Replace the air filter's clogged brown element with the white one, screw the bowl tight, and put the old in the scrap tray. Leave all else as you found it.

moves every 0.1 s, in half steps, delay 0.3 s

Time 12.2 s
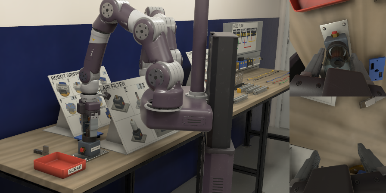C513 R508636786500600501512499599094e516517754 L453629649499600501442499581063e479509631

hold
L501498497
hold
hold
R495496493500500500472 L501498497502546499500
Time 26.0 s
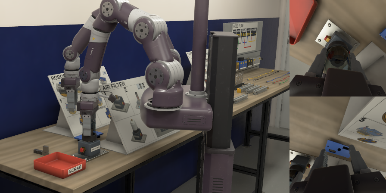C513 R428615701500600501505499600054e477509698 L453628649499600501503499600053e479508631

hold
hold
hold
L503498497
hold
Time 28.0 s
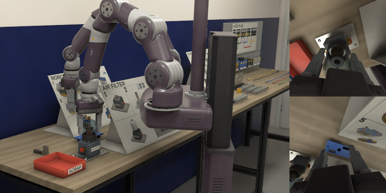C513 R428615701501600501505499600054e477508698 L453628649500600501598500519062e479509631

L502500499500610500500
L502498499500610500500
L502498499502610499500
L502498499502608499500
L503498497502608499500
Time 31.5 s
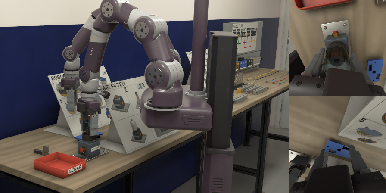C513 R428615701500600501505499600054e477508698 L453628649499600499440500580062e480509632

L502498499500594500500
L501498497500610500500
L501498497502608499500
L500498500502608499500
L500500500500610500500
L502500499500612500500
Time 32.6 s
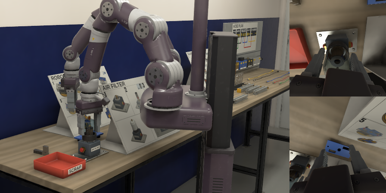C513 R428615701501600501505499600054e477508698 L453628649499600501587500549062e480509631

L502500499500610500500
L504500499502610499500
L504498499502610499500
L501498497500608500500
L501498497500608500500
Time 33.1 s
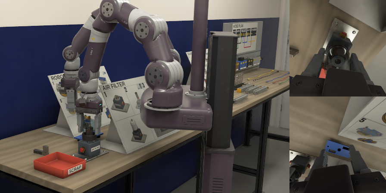C513 R428615701501600501505499600054e477508698 L453628649500600501591500458062e479509631

L502498499500610500500
L502498499500606500500
L502500499502588499485
L502500499502512499500
L502498499500432500500
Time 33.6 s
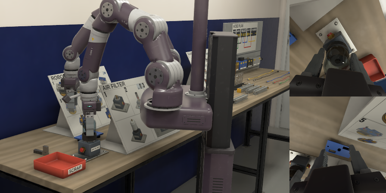C513 R428615701501600501505499600054e477508698 L453628649501600500510500400062e479509631

L502498499499394503500
L502498499499390503500
L502498499500390500494
L502498499500392500500
L502498499498392501500
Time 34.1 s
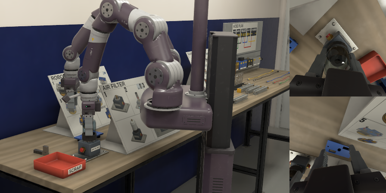C513 R428615701501600501505499600054e477509698 L453628649501600500519500402052e479509631

L502498499498390501500
L502498499498390501500
L500498500498392501500
L500498500498390501500
L500498500498390501500
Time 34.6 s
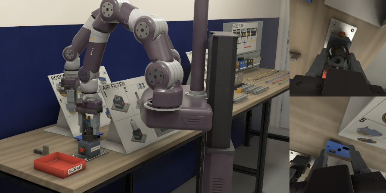C513 R428615701501600501505499600054e477509698 L453628649500600501597500476052e480509631

L500498500498390501500
L500498500498390501500
L500498500498390501500
L500498500498392501500
L500498500498392501500
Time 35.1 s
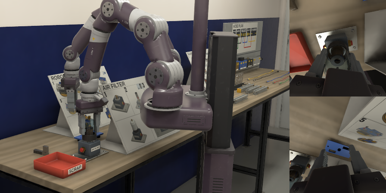C513 R428615701500600501505499600054e477509698 L453628649499600501569500573052e480509631

L500498500498392501500
L500498500498394501500
L502498499498404501510
L502498499498442501500
hold
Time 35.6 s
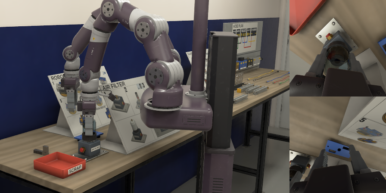C513 R428615701500600501505499600054e477509698 L453628649499600500483499598052e480509631

hold
hold
hold
L501500497500546500500
L499500498499592498500
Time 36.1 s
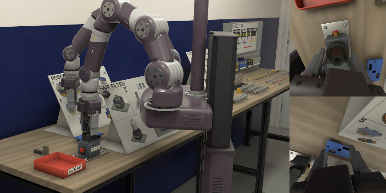C513 R428615701501600501505499600054e477508698 L453628649499600499440500580062e480509631

L502498499499610498500
L502498499502612499500
L502498499502610499500
L502498499500608500500
L502498499500610500500
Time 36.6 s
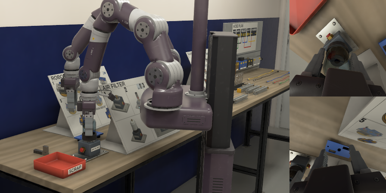C513 R428615701501600501505499600054e477509698 L453628649499600500513500599062e480509631

L502498499500610500500
L502498499500610500500
L502500499502608499500
L502500499502608499500
L502498499500610500500
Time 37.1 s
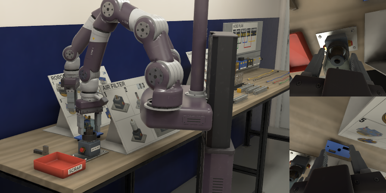C513 R428615701501600501505499600054e477509698 L453628649499600501588500548062e480509631

L502498499500610500500
L502498499500610500500
L501498497502608499500
L502498499502610499500
L502498499500610500500
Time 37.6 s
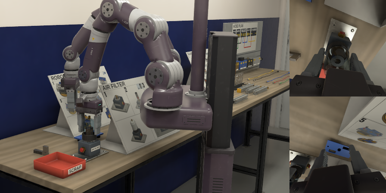C513 R428615701501600501505499600054e477508698 L453628649501600501586500449062e480509631

L502498499500608500500
L501500497502600499500
L503500497502578499485
L502498499501504502500
L502498499501430502500
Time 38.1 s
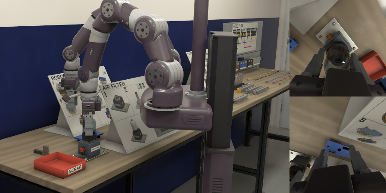C513 R428615701501600501505499600054e477508698 L453628649501600500500500400062e480509631

L502498499500396500500
L502498499498388501500
L502498499498390501493
L502498499498390501504
L502498499498390501500
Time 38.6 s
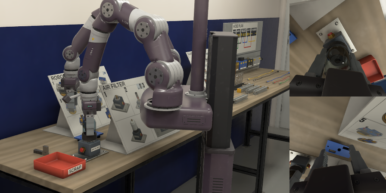C513 R428615701500600501505499600054e477508698 L453628649501600501543500410053e480509630

L502498499498390501500
L502498499498390501500
L500498500498390501500
L500498500498390501500
L500496500497390499500
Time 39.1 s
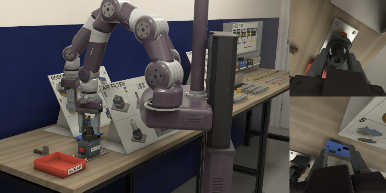C513 R428615701501600501505499600054e477509698 L453628649500600502598500481053e480509630

L500496500497390499500
L500496500498392501500
L500494500498392501500
L500494500498388501500
L502494499498390501500
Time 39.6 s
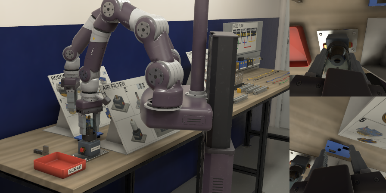C513 R428615701500600501505499600054e477509698 L453628649499600501566500575053e480509630

L502496499500392500500
L501496497500398500500
L501498497501412502500
L502498499501448502500
hold
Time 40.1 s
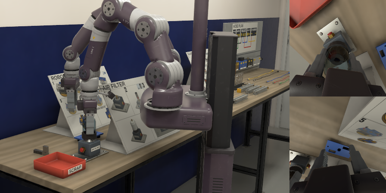C513 R428615701501600501505499600054e477509698 L453627649499600499469501595053e481508631

L502498499500498500500
hold
L502494499
L502480499
R503496497 L502464499
R510490481501496502500 L502442499
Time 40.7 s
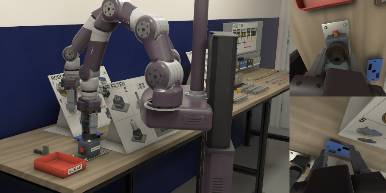C513 R428615701501600501505499600054e477508698 L453627649499600499441500580053e481508631

R519482464501494502500 L502422495500496500500
R528470441500490500500 L505412479500486500500
R539462425499486498500 L509414461499476498500
R544460413500486500500 L513432434499470498500
R544464408500486500500 L515452410497468499500
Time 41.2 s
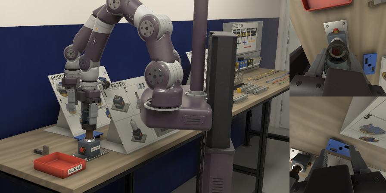C513 R430613697500600501502499600054e479506696 L453615649499600500440500580053e487501626

R547476405499484498500 L514474395497466499500
R550488406497484499500 L515492391497466499500
R550506406497484499500 L512506390498466501500
R549524409497484499500 L508516389496468501500
R542542422497486499500 L505526392496468499500
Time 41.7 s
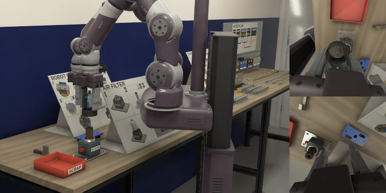C513 R441605674499600502489498599054e489499685 L456599630500600500421500561053e499490612

R535554437499486498500 L501532394497468499500
R521550459497490499500 L500534396498468501500
R512538479497494499500 L505536399496468501500
R508520493 L512532402496468499500
R504504501498498501500 L515528410496470499500
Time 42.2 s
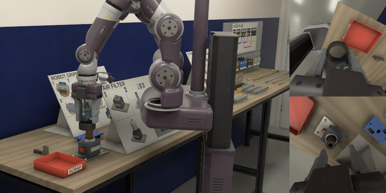C513 R452613652500600502475498597054e491502673 L457604600500600501406500534053e498491601

L514520431496478499500
L512514456496486501500
R503500501 L507506476
hold
hold
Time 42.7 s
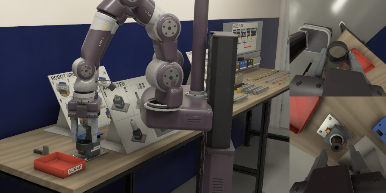C513 R453618649500600501471499596054e489505670 L459613575500600500400500508053e492496589

hold
hold
hold
R502498506 L502498506
hold
hold
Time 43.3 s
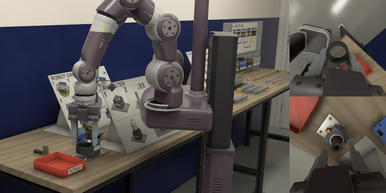C513 R453618649500600501472499596054e489505670 L459614572500600499400500505053e491496587

hold
R501516497
R501536496500500500491
R501550496
R501552497
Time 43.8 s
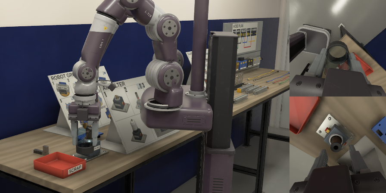C513 R453618649500600501472499596054e489505670 L459614573500600499400500505053e491496587

R500540500
R503524501
R503510503
hold
hold
